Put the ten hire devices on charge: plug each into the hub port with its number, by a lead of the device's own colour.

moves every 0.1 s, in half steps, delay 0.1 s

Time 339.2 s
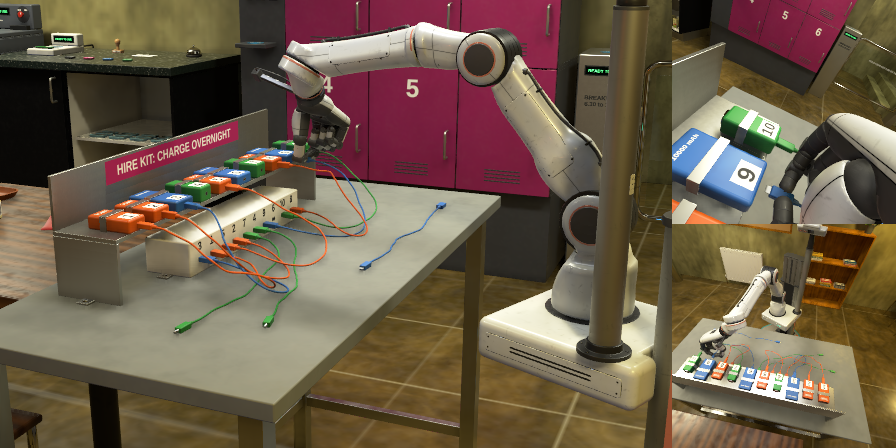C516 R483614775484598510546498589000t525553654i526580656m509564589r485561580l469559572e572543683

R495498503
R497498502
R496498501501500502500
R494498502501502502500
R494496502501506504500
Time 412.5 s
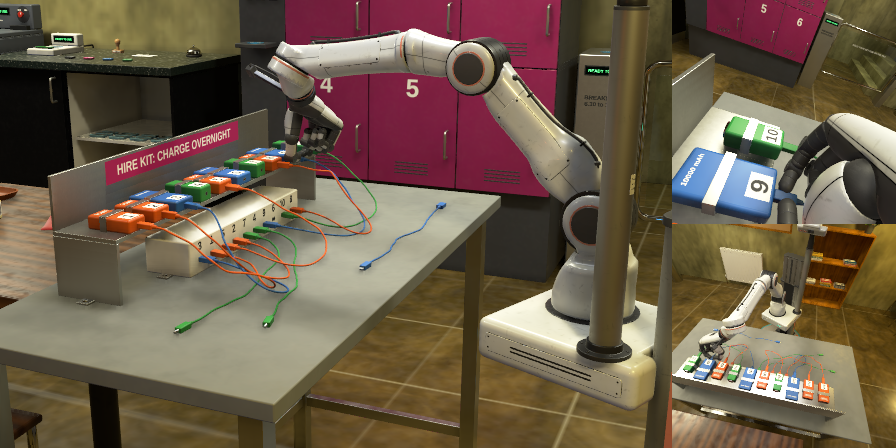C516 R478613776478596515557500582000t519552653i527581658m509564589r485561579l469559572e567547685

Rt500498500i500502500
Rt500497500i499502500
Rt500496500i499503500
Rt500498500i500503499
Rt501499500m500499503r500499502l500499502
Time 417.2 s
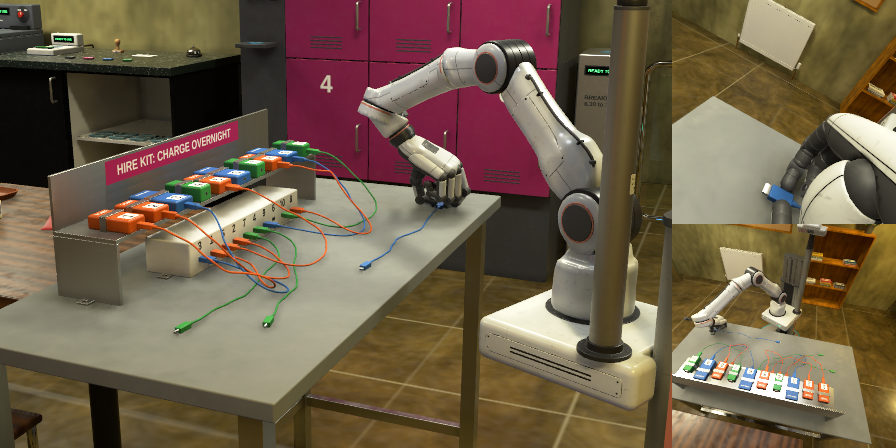C516 R563644788508598516592499461002t524549655i525583657m509561605r486557594l470556584e583550706

R502498499t503521488i504480487m500500495r500500496l501500496
Rt503523488i504479487r500500496
Rt503525488i503476486m500500495r500500496l501501496
Rm500500496r500500496
Rm500500496r500501496l501501497
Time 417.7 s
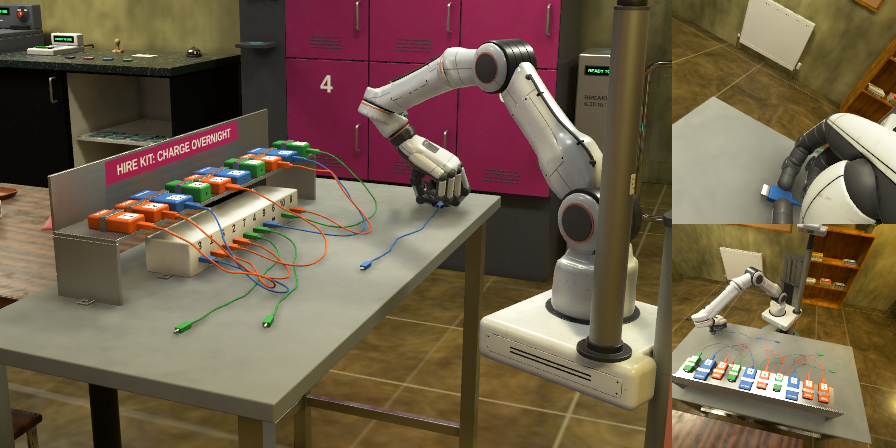C516 R563644788508598516592499461000t523550653i528582656m509561599r486557589l470556580e583550706

Rm500500496r500501496l500501497
R499496498
R499486498t506525486m500500496r499501496l500501497
R500474497
R498454494i505476484m500501497r499501497l500501497
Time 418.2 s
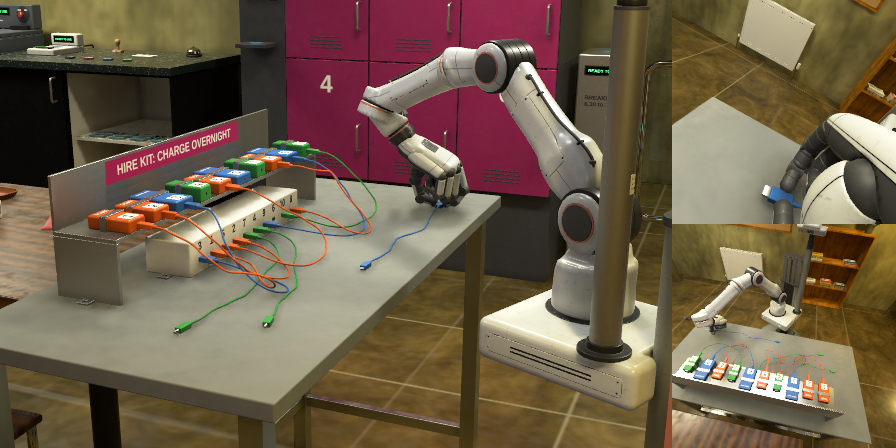C516 R563643788508598516592499461001t523550654i526582657m509562593r486558583l470558575e583550706

R490434490
R483414483500498503500m500502498r500502498
R474404474500492503500
R454412459500480503500
R431428441500468500500
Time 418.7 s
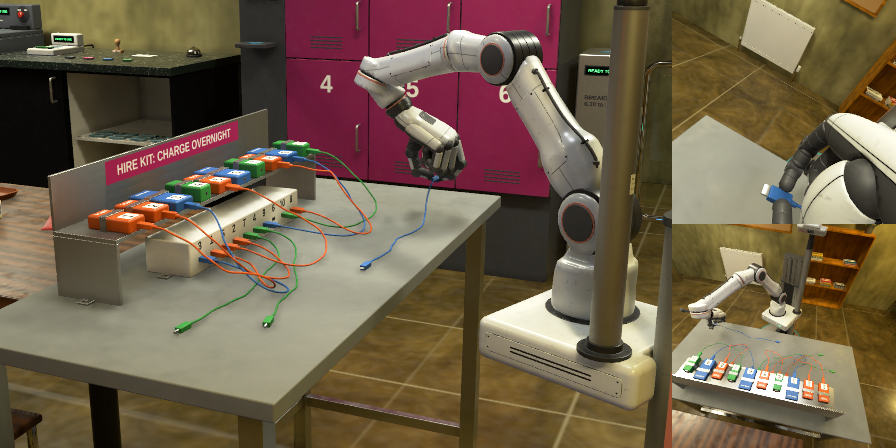C516 R560627785506599516593501462002t524550655i527582657m509563590r486559580l469559572e585544700

R419446430502458499500
R412460427503454500500
R411472426501450502500
R410480424501448502500
R408486425502446503500
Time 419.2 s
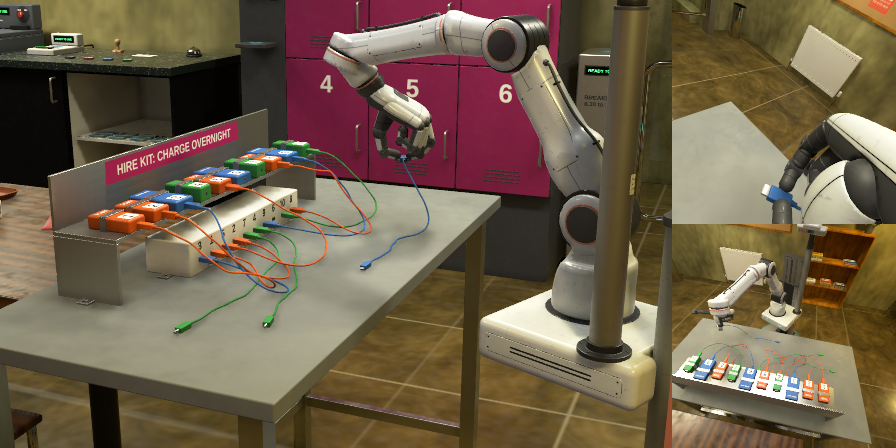C516 R537611767498598518600502502002t524550655i527582657m509564589r486560580l469559572e584536684

R408490428501446504500
R406496429500442503500
R405504432500440503500
R404514433497438502500
R406524439497438502500
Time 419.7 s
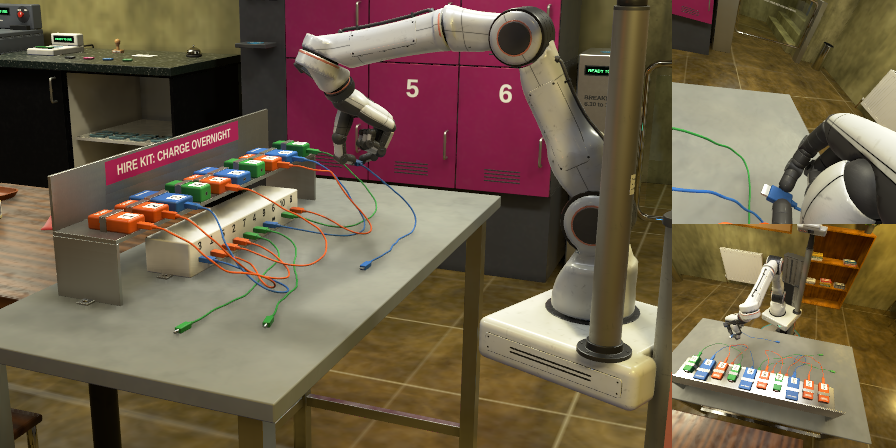C516 R510610747489598515585502553002t524550655i527582657m509564589r486560580l469559572e584532671

R406536444497438502500
R411548450498440501500
R424568465501452502500
R441582483503468500500
R460580499504484502500
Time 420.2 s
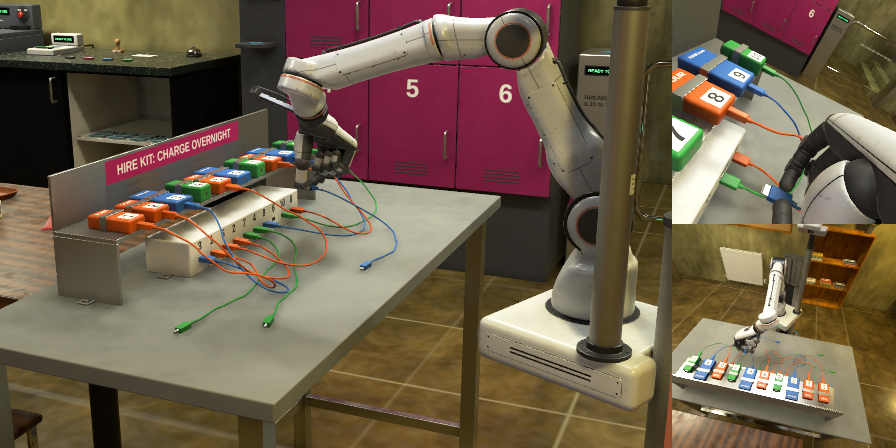C516 R487619733485599506549502587002t524550654i527582657m509564589r486560580l469559572e580534667

R473566510504494502500
R480544514502498503500
R482524513
R491506509
hold
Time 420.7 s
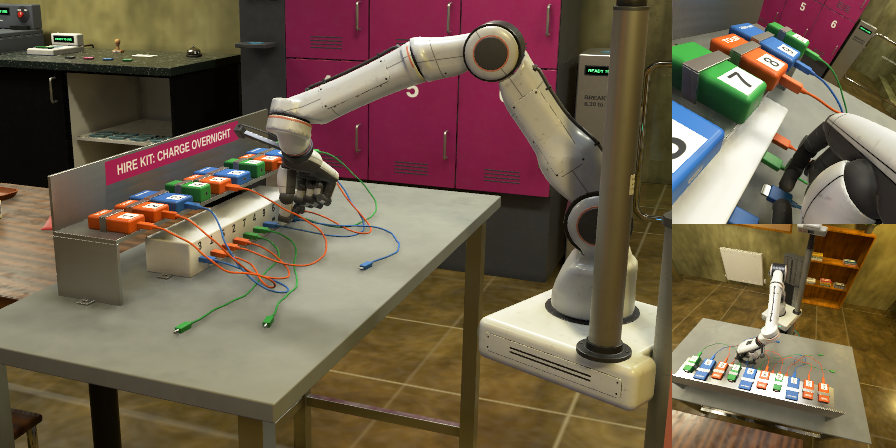C516 R476637734485599507539500592002t524550654i527582657m509564589r486560580l469559572e571539669

hold
R503498500
hold
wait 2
R504498502
hold
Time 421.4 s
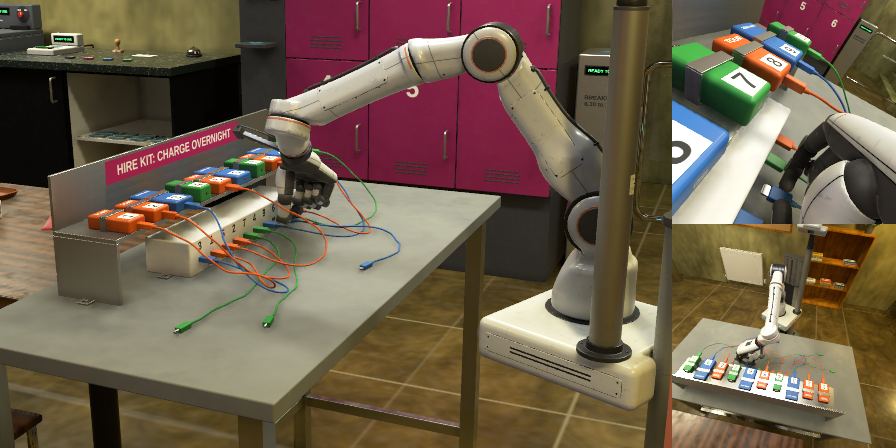C516 R476637734484599507539500592002t524550654i527582657m509564589r486560580l469559572e571539669

hold
hold
R495498503497506495500
R486498508493512493500
R486500508494510495500t506525486r500501499
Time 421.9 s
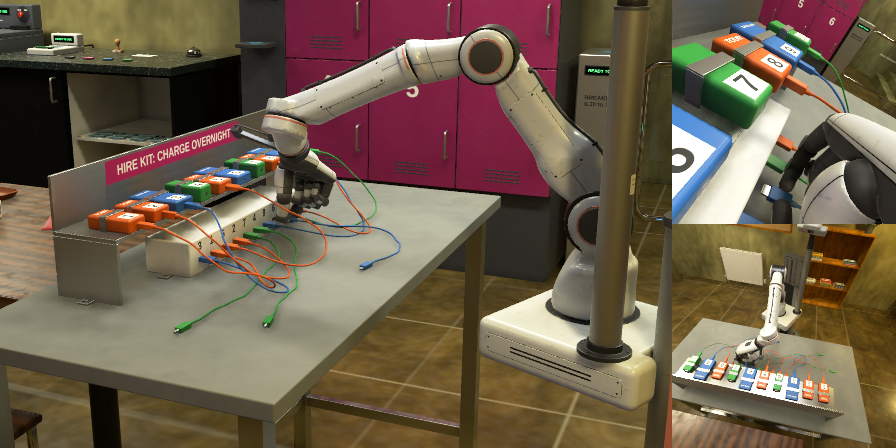C516 R475637735487599506542500591002t524550654i527582657m509564589r486560580l469559572e570540670

R493498505
R497496502501500502500
R495498503501500504500
R495502503503500508500
R495502503505502511500
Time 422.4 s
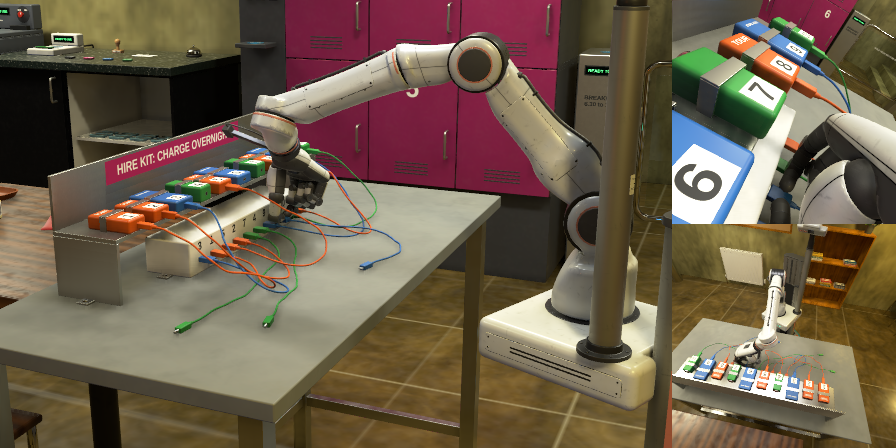C516 R473638736487599504545502589002t526549655i527581656m509564589r486561579l469559572e565544671

hold
hold
hold
R497500502506500498500
R496500501512500496500
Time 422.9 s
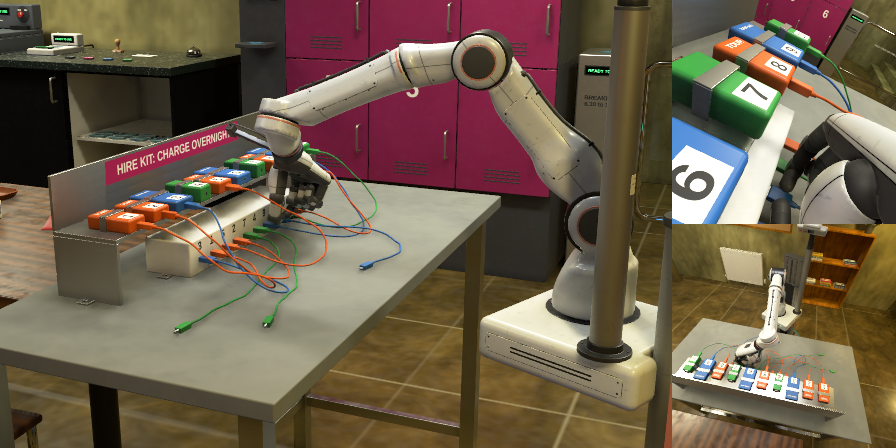C516 R472638736483598507546501589002t526549655i527581656m509564589r486561579l469559572e567543671

hold
R495502503501500502500
R498502504489500505500
R497502507480500509500
R496500505486498508500
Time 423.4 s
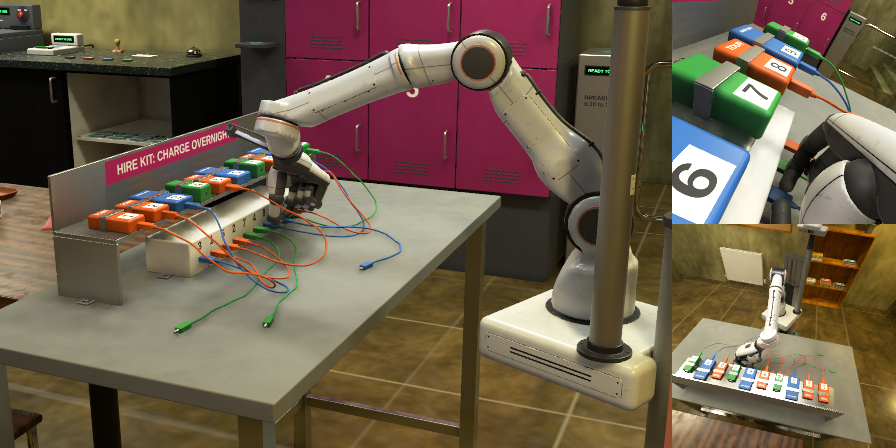C516 R472638736482598507546502589002t525549655i527581656m509564589r486561579l469559572e566543670

hold
R496504501503500498500
R496504501509500496500
hold
hold
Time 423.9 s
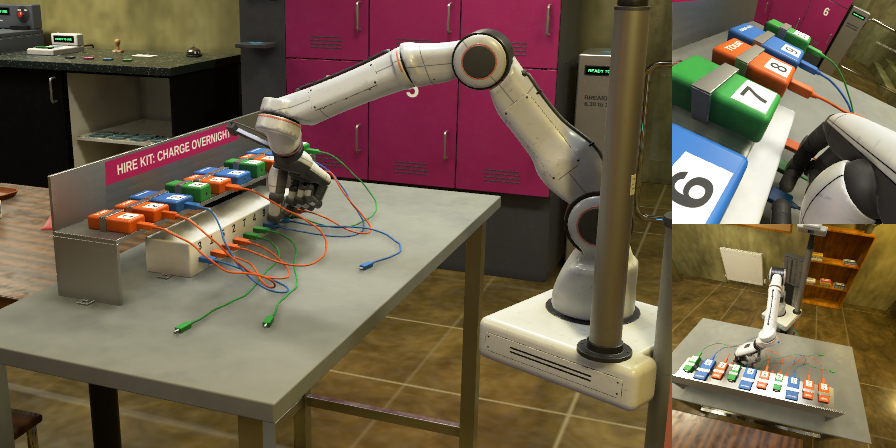C516 R472638736482598507546502589002t525549655i527581656m509564589r486561579l469559572e567543671

hold
R498500501t504520490i503482489
R502500499t501507497i501493497
Rt499499500i499500500
Rt500498500i498501500
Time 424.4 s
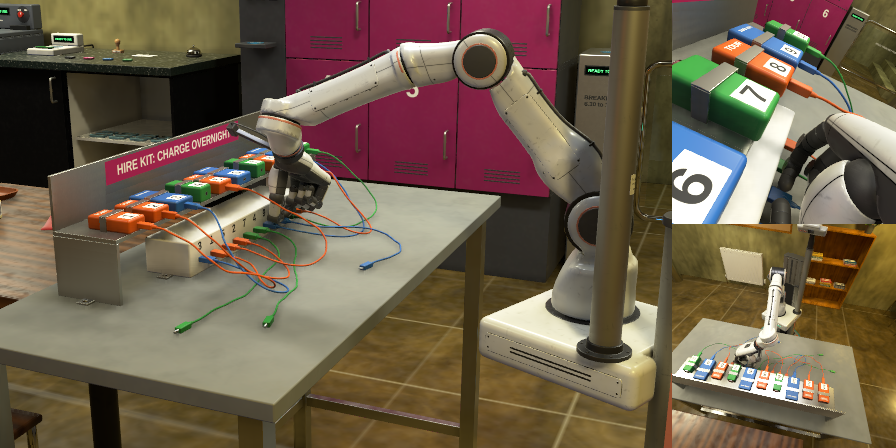C516 R472638736481598507546502589002t526549655i528581656m509564589r486561579l469559572e567542671

Rt500497500i499503500
R506500498t500497500i499504500
R517500496500496497500t500496500i499505500
R527500490501490494500t500495500i500504500
R528502488502490496500
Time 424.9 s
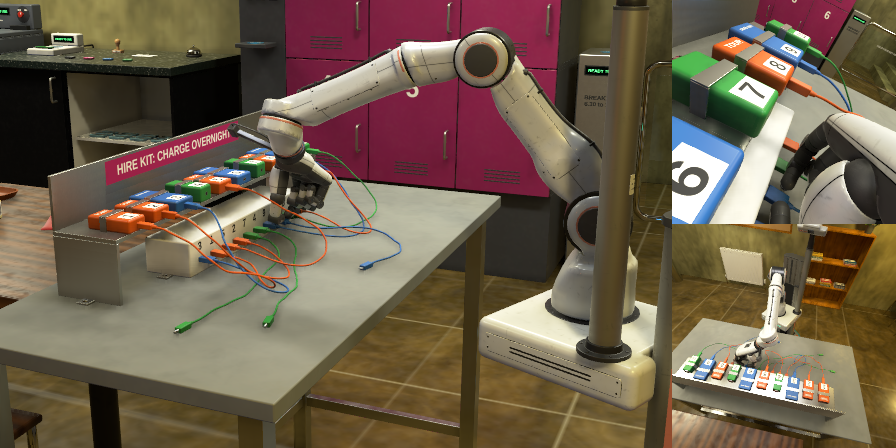C516 R473638736482598507544501590007t526546654i526585656m509564589r486561579l469559572e568542670

R523504491500492497500
R515504494t499501500i499501500m500498507r500500504l500500504
R510502497t499503500i499500500m500499508r500498505l500498505
Rm500500508r500497510l501497509
R504498499m499500509r500499506l501499505
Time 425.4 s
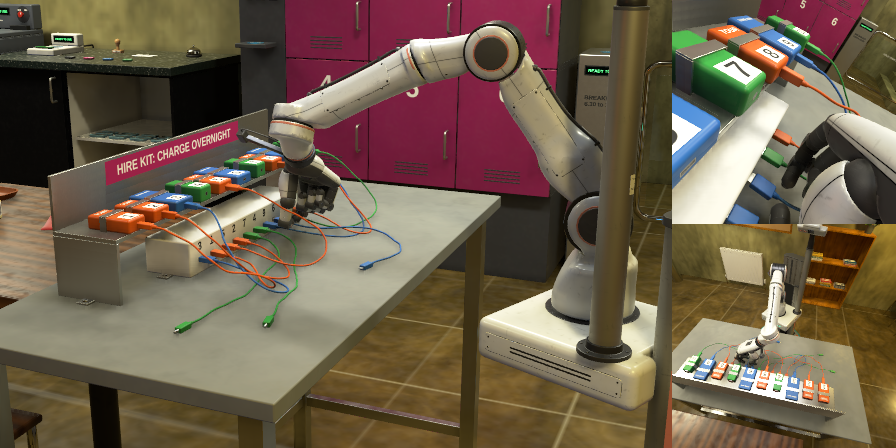C516 R478639734484599507539500592009t525545654i526588656m509562596r486559584l469558576e572539669

Rr500500505l500501504
Rm500499505r500500503l500500502
Rt500502500i500498500m500500503r500499505l501498504
R503500500t500504500i500496500r500499504
Rt500504500i500496500
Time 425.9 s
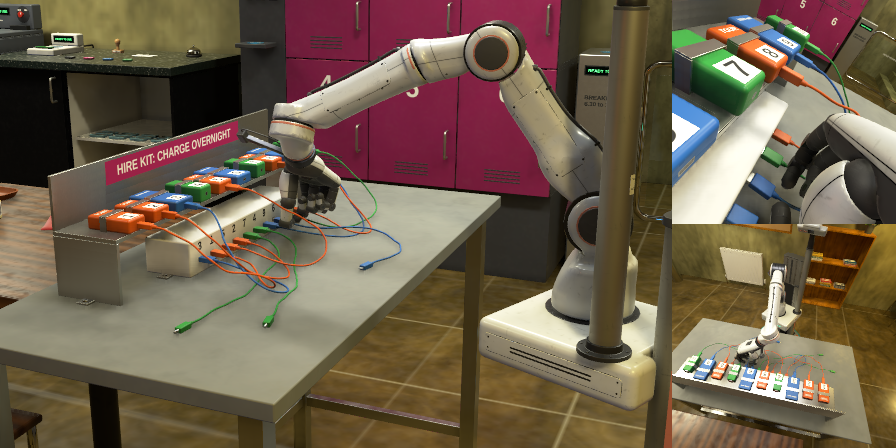C516 R478639734484599507539500592006t525547655i526587656m509562605r486558593l470555584e572539669

Rt500504500i500495500
Rt500503500i500495500
Rt500503500i501495500
R502498499t500503500i501495500
R498496501t500503500i501495500
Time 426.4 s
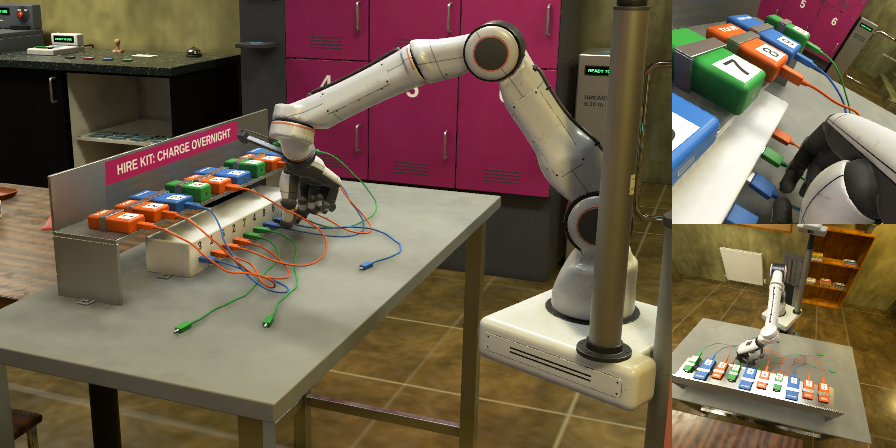C516 R478640734485599507539500592000t525552655i526580657m509562605r486557594l470555585e572539669

R497494502t500504500i500495500
R495494503t500504500i500495500
R495494503t500499500i500495499
R493494505t500500499i500498499
R492494506t501504498i501495497m500500499r500500499l500501499
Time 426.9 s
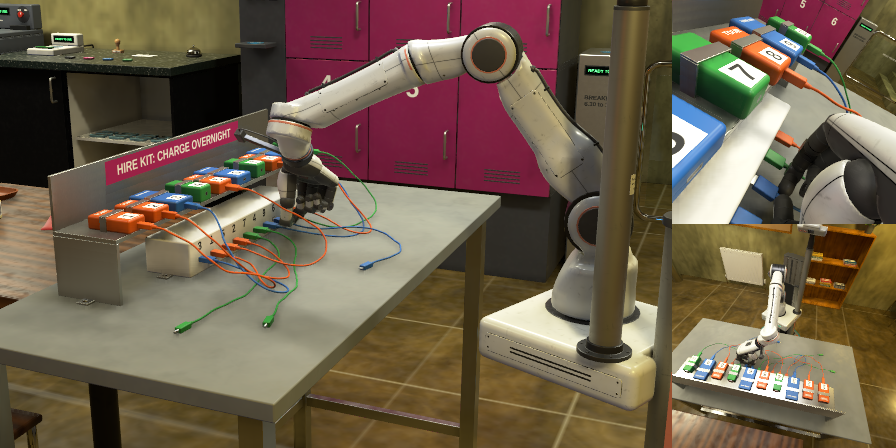C516 R477639734485599506539500592000t524554655i526576658m509562605r486557594l470555585e571539669

R490494507m500500498r500500497l500501498
R487494506m500500497l500501497
R487496506i501494497m500500497r500500497
Rt502504498i501493496m500500497l501500498
Rt502505498r499501498
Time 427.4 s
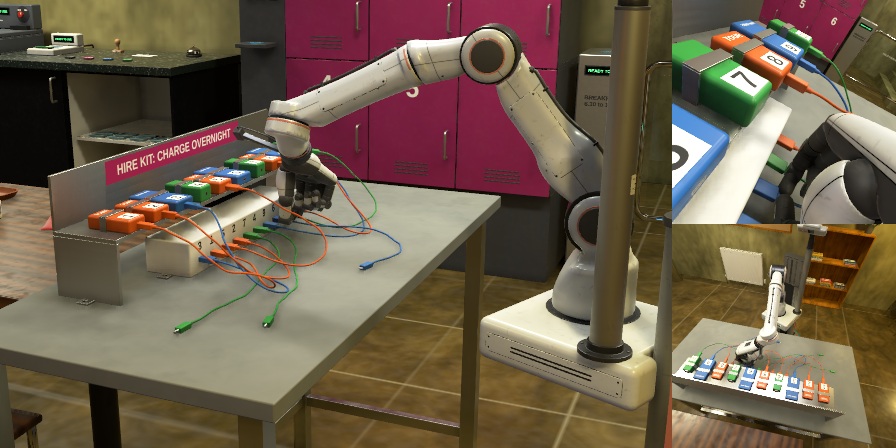C516 R476639735484599506540500592000t523556654i526577658m509562602r486557590l469556582e570540670

hold
R494498502502498499500t502506498i501492496m500500499l500500499
R497498500t502503498i501496497m500500501l501500500
R502498499t502497500i500503499m500500503r500500503l500500502
Rt501494500i499507499r500499504
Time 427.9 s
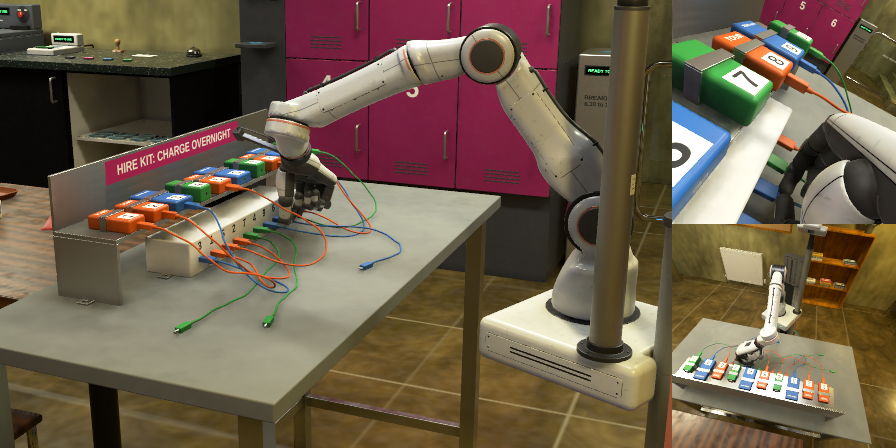C516 R476639735485599507539500592000t523556654i526576657m509562600r486558589l470556581e570540670

Rt501493501i499508500m500500503r500499504l500500503
Rt500494501i499507500m500500503
Rt501496501i500502500
R502494499t501495501i500501500l501499501
R504482499i500502500
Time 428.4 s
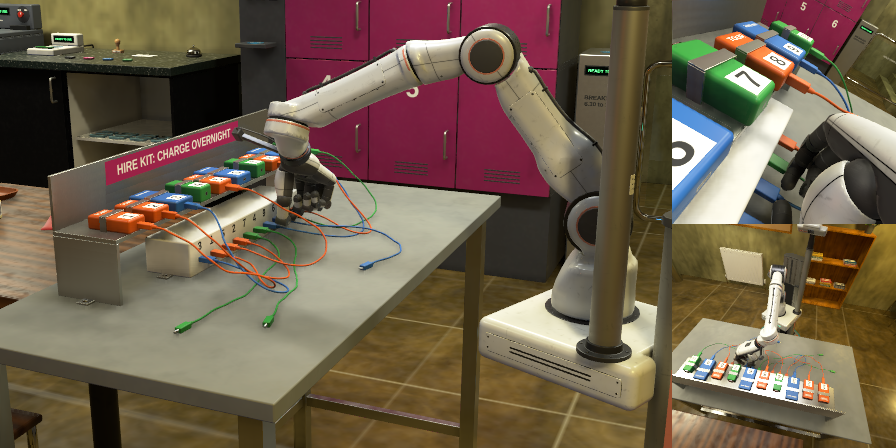C516 R476639735485599507539499592004t524549655i525585656m509562606r486557594l469556584e570540670

R509466499501496502500t500499500
R519440499500486503500
R530424494500474503500
R547422479497458500500
R561430462497446495500
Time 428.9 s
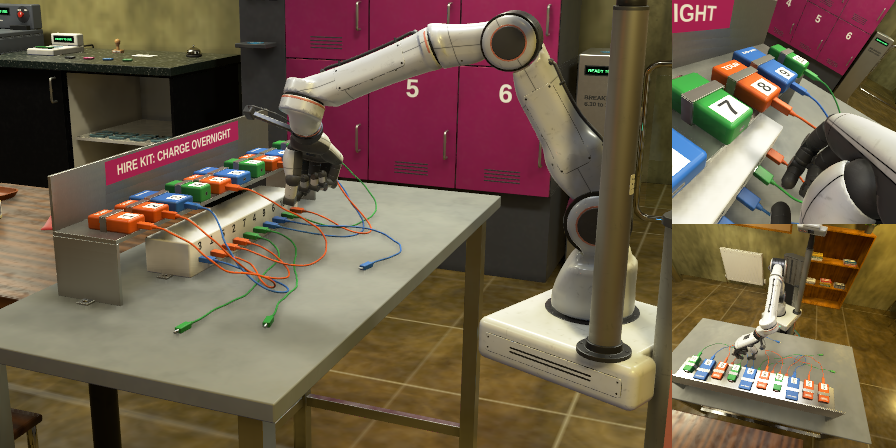C516 R480625734483598504525500597007t525546655i525587656m509562606r486557594l470555585e579534667

R570438450497440492500
R574446443499438491500
R574456435500436493500
R574466428501436494500
R573480419502438499500
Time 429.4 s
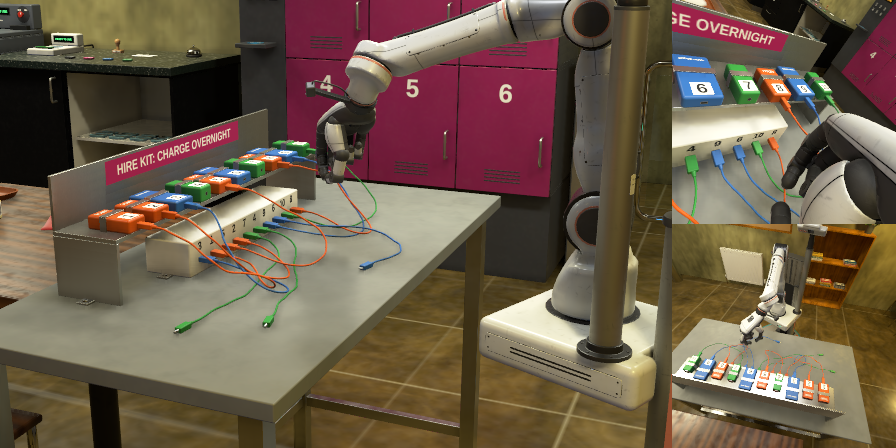C516 R499611718490599495467501595007t525546655i525587656m509562606r486557594l470555585e612524657

R571494410498440501500
R566510407497442502500
R562526407496446505500
R550548415493452505500
R538566429491458504500
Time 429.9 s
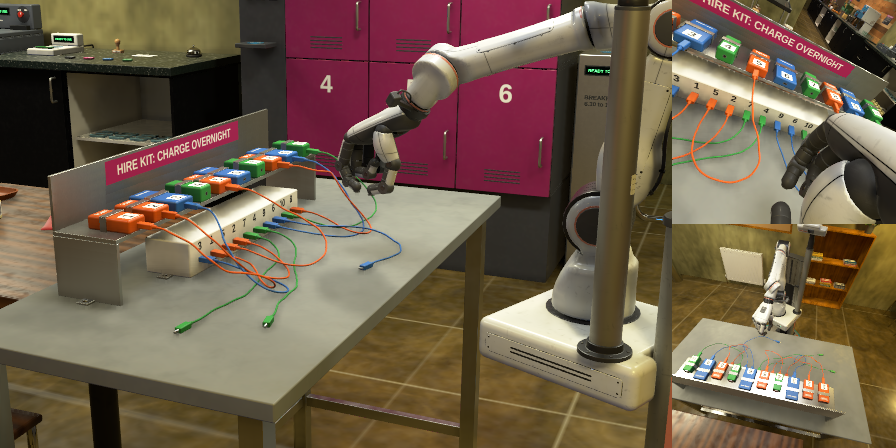C516 R516614694491599492423498564007t525546655i525587656m509562606r486557594l470555585e642527646

R521580451490466503500
R508584473491478501500
R500570486493488500500
R498548494494494499500
R499524498
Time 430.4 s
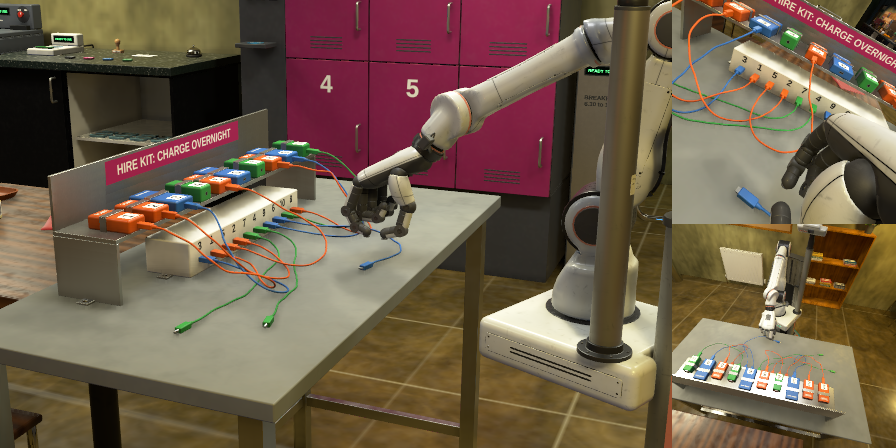C516 R520633683492599485410500544007t525546655i525587656m509562606r486557594l470555585e643527644

hold
hold
hold
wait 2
R498500501
hold
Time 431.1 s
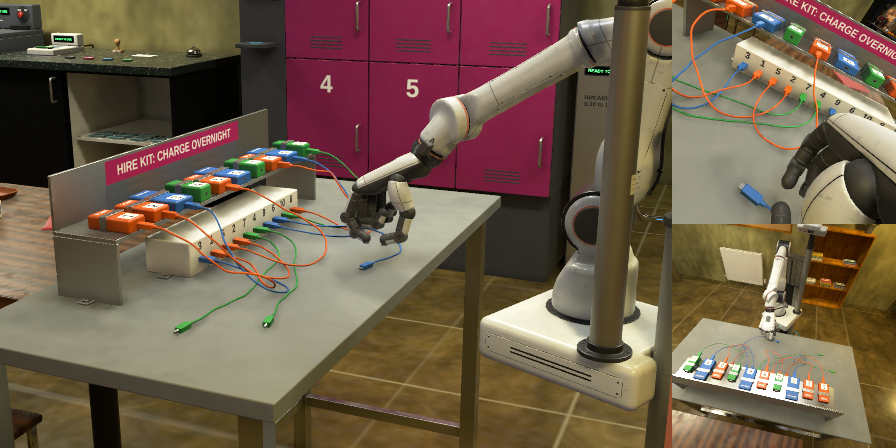C516 R520635683493598484410501544007t525546655i525587656m509562606r486557594l470555585e641526645

R500500500
hold
hold
R495502493500494500500t500499500i500501500
R492508486500490500500
R487514478500484500500
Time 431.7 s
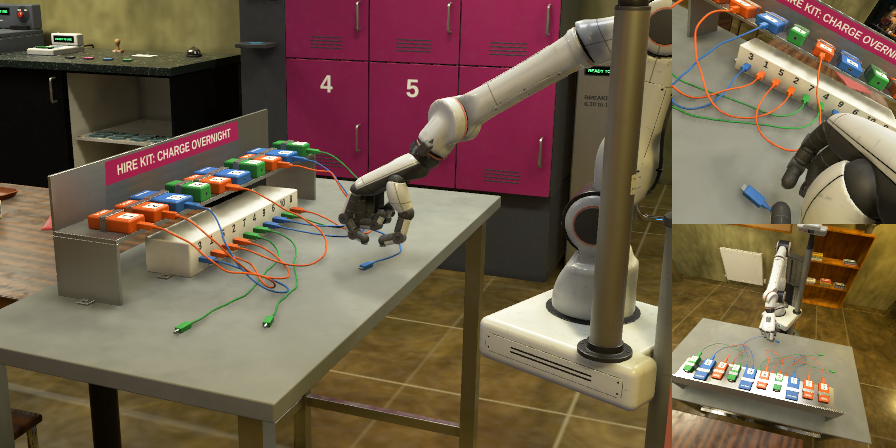C516 R519635682493598484409501541008t525546655i525588656m509562606r486557594l470555585e640526645

R483520473500482500500
R488530479498486501500
R495536489498492501500
R499532496
R500522500
